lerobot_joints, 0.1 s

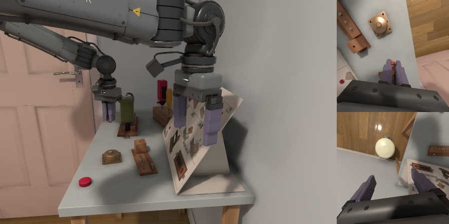R joints -31 2 -3 120 5 -89 -2, 253 -240 239, 0 0 -100, 0 100 0, 94. L joints -33 6 -4 102 -8 -68 53, 204 238 124, 0 0 -100, -63 78 0, 12. Torso joints 730. Base. Camera -11 -576 414, 49 82 -31, 86 -51 2
{"right_j1.pos": -30.9, "right_j2.pos": 1.6, "right_j3.pos": -3.0, "right_j4.pos": 119.9, "right_j5.pos": 5.5, "right_j6.pos": -89.0, "right_j7.pos": -2.1, "right_grip.pos": 100, "left_j1.pos": -33.2, "left_j2.pos": 6.1, "left_j3.pos": -4.3, "left_j4.pos": 102.3, "left_j5.pos": -7.7, "left_j6.pos": -68.3, "left_j7.pos": 52.8, "left_grip.pos": 13, "t1.pos": 729.8, "forward.pos": 0.0, "left.pos": 0.0, "turn_left.pos": 0.0}

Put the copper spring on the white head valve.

{"right_j1.pos": -30.8, "right_j2.pos": 1.7, "right_j3.pos": -3.0, "right_j4.pos": 119.9, "right_j5.pos": 5.5, "right_j6.pos": -89.0, "right_j7.pos": -2.1, "right_grip.pos": 100, "left_j1.pos": -32.4, "left_j2.pos": 1.8, "left_j3.pos": 3.2, "left_j4.pos": 108.7, "left_j5.pos": -13.8, "left_j6.pos": -76.0, "left_j7.pos": 50.4, "left_grip.pos": 9, "t1.pos": 729.8, "forward.pos": -0.1, "left.pos": 0.0, "turn_left.pos": 0.0}
